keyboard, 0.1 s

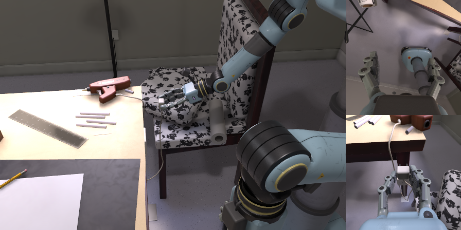R -33 778 975, -91 41 -6, -7 -1 100, 30. L 120 521 267, 0 100 0, -39 0 92, 104. Camera 1495, 0 65 76, 100 -1 0

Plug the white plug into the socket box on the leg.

R> x29
